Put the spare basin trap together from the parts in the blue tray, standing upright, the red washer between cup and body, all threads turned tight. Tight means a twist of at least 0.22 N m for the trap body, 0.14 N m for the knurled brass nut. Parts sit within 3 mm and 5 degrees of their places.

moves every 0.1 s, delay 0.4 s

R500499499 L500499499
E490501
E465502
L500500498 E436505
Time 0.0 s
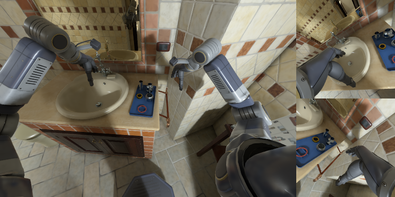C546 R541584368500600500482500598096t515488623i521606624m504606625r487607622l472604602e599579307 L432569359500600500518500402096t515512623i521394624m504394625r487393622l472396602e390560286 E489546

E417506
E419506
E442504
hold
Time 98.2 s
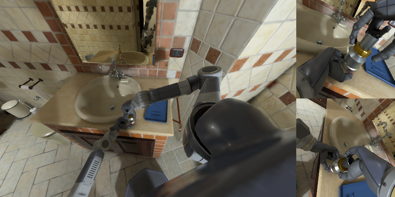C547 R470635342501600500415501552056t515511625i524582626m506582626r490539564l479539558e567562342 L468659341577550539546500411033t517486624i515421625m506455563r490458556l478459551e428630220 E465548

R499498500500478501500e499502501
R500500498500478501500
R500500497500477500500
R500499498500477500500e501528501
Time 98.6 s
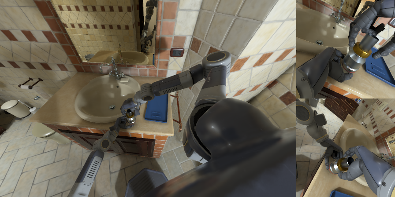C547 R471634342501600501401501517056t515511625i524582626m506582626r490540565l479539560e566548342 L468658341577550539545500411033t515486624i515421625m506455563r490458556l478459551e429630220 E465548

R500499498500471500500
R500499498500459500500e479529507
R500499499500449500500
R499499499500443500500e451511514
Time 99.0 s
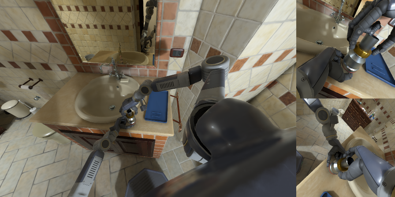C547 R471635343500600501401500484056t515511625i524582626m506582626r490540566l479539560e568556342 L468659341577550539546500411032t515486624i515421625m506455563r490458556l478459551e429630220 E465548

R500500498500441499500
R500499498501440499500e440497509
R500499498501440499500
R500498499501441499500e442491500
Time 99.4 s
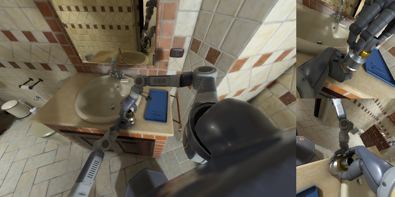C547 R470635343499600500426500433056t515511625i524582626m506582626r490540566l479539560e560567344 L468659341577550539546500411033t515486624i515421625m506455563r490458556l478459551e429630220 E465548

R501499499501441499500
R501499500501440500500e456488494
R500499500501447500500
R500499499501470499500
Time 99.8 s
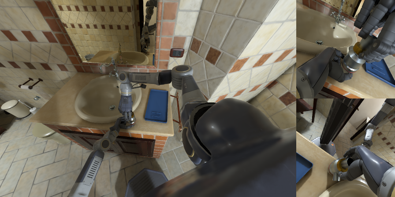C547 R471635342499600499506500400056t515511625i524582626m506582626r490540566l479539560e536567348 L468659341577550539546500411032t515486624i516421625m506455563r490458556l478459551e429630219 E465548

R501499499501491499500
R501499500
Lt504467492
hold
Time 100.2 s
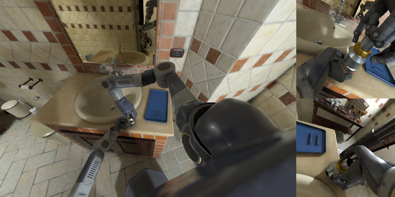C547 R471635342499600499579500439056t515511625i524582626m506582626r490540566l479539560e519563346 L468659341577550539546500411033t515486624i515421625m506455563r490458556l478459551e429630220 E465548

Re501509500
Re505519499
Re505523498
Rt500502500i500499500m500498500e501517498
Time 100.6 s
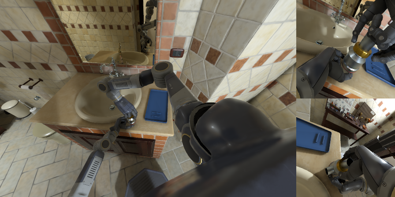C547 R471635342500600500584500446056t515511625i524582626m506582626r490540566l479539560e517563346 L468659341577550539546500411033t515486624i515421625m506455563r490458556l478459551e429630220 E465548

Rt500505500i500495500m500494500
R500501498
Rt500504500i500495500m500494500
Rt500499500i500494500m500494500e498494500
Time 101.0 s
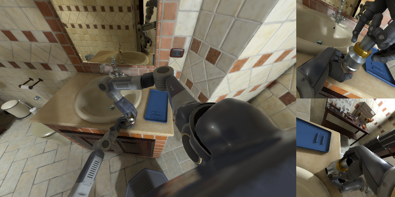C547 R471635342500600500584500445056t515511625i524582626m506582626r490540566l479539560e519569346 L468659341577550539546500411033t516486624i515421625m506455563r490458556l478459551e429630220 E465548

R501500499i500494500m500499500
Ri500494500e498493500
R500501499t500506499i499498499m500497498e497492500
Rt500513499i499496499m500493498r500501498l500500498e496492500
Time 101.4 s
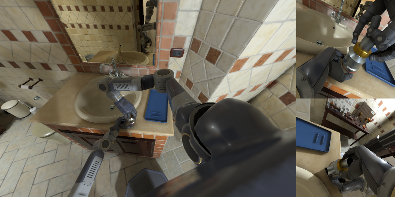C547 R471635342500600500584500445047t516515625i524577626m506577626r490540566l479539560e519571345 L468659341577550539546500411033t516486624i516421625m506455563r490458556l478459551e429630220 E465548

Rt501518497i499493498m500491497r500500497l501500497
R500500499i499492498m500491498e497495500
R501500499500518500500r500500497l501501497e505497502
R500500498500542501500r500500497
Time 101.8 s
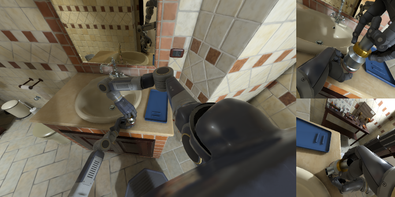C547 R471636342500600500584500445046t515513625i524573626m506575626r490540566l479539560e518568346 L468659341577550539546500411033t516486624i515421625m506455563r490458556l478459551e429630220 E465548

R501501499500555501500i499492499l500500498e533512505
R501501499500559500500r500500497l500500498
R501501498500560500500
R500501498501559500500r500501497l500501498
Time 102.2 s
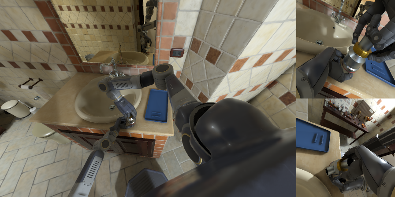C547 R471635342500600500578500437043t515516624i524574625m507574625r490540562l479539556e519565346 L468659341577550539545500411033t516486624i516421625m506455563r490458556l478459551e429630220 E465548

R500501498501559501500e559513491
R500501499500559501500
R500501499500557501500t502516498r499501499l500501499e552502485
R500501499501554500500
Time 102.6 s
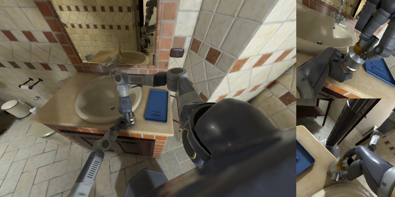C547 R471636342500600500503500400043t515516624i524574625m507574625r491540559l479540554e537571347 L468659341577550539546500411033t516486624i516421625m506455563r490458556l478459551e429630220 E465548

R500500498501547500500e531482491
R500500498500534501500r500501499l500500499e515470498
R500501498500525501500e503460503
R500501498501523500500e496459504
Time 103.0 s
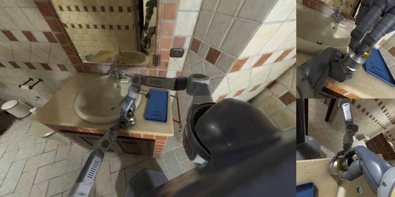C547 R470636342500600500425500434043t515515624i524573625m507574625r490541557l479541552e561575342 L468659341577550539545500411033t515486624i516421625m506455563r490458556l478459551e429630220 E465548

R501501498501522499500e490461504
R501501498500522500500e483461504
R501501498500521500500
R501501497500521500500
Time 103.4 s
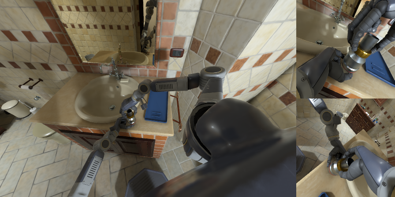C547 R470636342500600500401500484043t515515624i524573625m507574625r490542556l478542551e569562341 L468659341577550539545500411033t516486624i516421625m506455563r490458556l478459551e429630220 E465548

R501501498500521499500
R501501499500521499500t504516498m499491498r500501500
R500501499501522500500
R500501498501530499500e493537502
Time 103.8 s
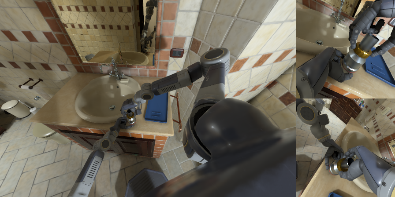C547 R470636342500600500401500517043t515515624i524573625m507574625r490542556l478541551e565547342 L468659341577550539545500411033t515486624i516421625m506455563r490458556l478459551e429630220 E465548

R500501499500543499500e479540506
R499501499500554500500
R499501499501559500500e445542508 Lt506467492
R500500499501560499500e436535504
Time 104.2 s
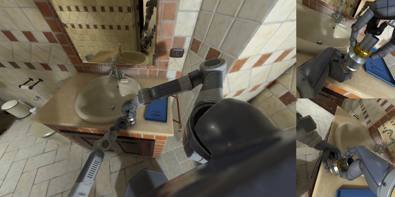C547 R470636342500600500412500547043t515515624i524573625m506574625r490543556l478541551e567559342 L468659341577550539545500411033t515486624i516421625m506455563r490458556l478459551e429630220 E465548

R500500498500560499500e437528499
R501501497500549499500e450512499
R502501497500525498500
R501500497500507498500
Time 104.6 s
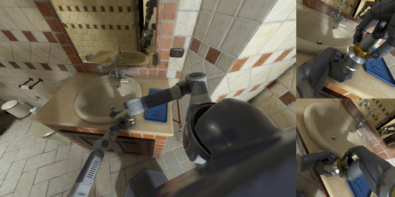C547 R470636343499600499467500594043t516515624i524573625m506574625r490543556l478541551e553576345 L468659341577550539545500411033t515486624i516421625m506455563r490458556l478459551e428630220 E465548

R501501498500501499500
R501501498
Rt501516498
hold
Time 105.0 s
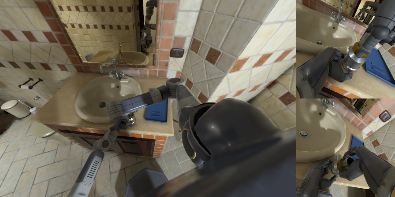C547 R470636343499600500532500595043t516515624i524574625m506574625r490543556l478541551e534582345 L468659341577550539545500411033t517486624i516421625m506455563r490458556l478459551e429630220 E465548

R500500498e501511496
Re502519493
Rt500511498i499494499m500494498e502519492
R501499498t500503500i500498500m500498500e501514494
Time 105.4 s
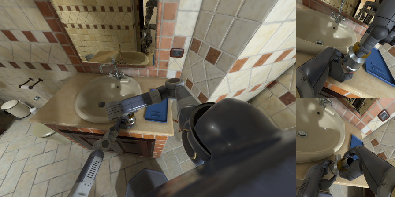C547 R470636343500600501533500594043t516515624i524574625m506574625r490543556l478541551e533582345 L468659341577550539545500411033t516486624i516421625m506455563r490458556l478459551e429630220 E465548

R501498498t500499500i500501500m500501500e500510496
Rt500498500i500502500m500502500 Lt504467491i503531492
R500499498500494500500t500497500i500503500m500503500
R500499499500473500500t500496500i500505500m500505500
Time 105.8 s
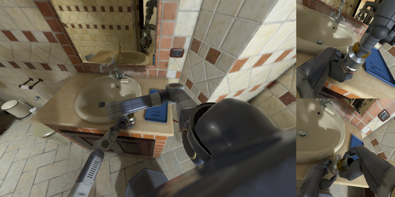C547 R470636343500600500533500594044t516515624i524574625m506574625r490543556l478541551e534588342 L468659341577550539545500411033t516486624i516421625m506455563r490458556l478459551e429630220 E465548

R501499499500452500500t500498500i500507500m500506500r500500503l500499501e547475507
R502499499500442500500i500505500r500499504l501498505
R502499498500441500500i500502500m501502500r500498507e562465497
R502499498500443500500t499500500r500499504
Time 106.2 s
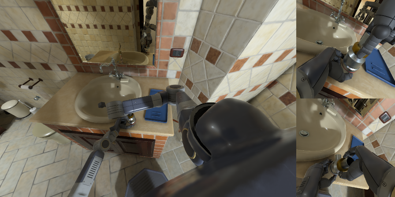C547 R470635342500600500524500597050t516512624i524577626m506577626r490543556l478541551e535590342 L468659341577550539546500411032t517486624i515421625m506455563r490458556l478459551e429630220 E465548

R501499498500446500500r500500503l500500502e542458493
R500499499500456501500r500500502l500500502 Lt502467492
R499498500500468501500t500501500
R499498500499473501500r500500502l500500502
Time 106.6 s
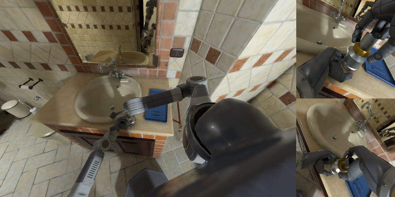C547 R470636342501600500444500583056t516511624i524583626m506582626r490542562l479539555e557578343 L468659341577550539546500411032t517485624i515421625m506455563r490458556l478459551e429630220 E465548

R500499499499474500500r500499501
R501499500500475500500r500499501l500500502
R500499500501475500500r500499501e495494502
R500499499500475501500l501500501
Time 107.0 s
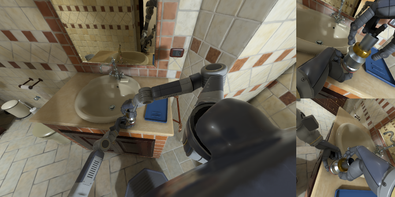C547 R470635342501600500407501536056t515511624i524583626m507582626r490541564l478539557e569561341 L468659341577550539545500411032t516486624i515421625m506455563r490458556l478459551e429630220 E465548

R500499498500475501500
R500499497500474500500e498526501
R500499498500467500500
R499499498500457500500e476525508
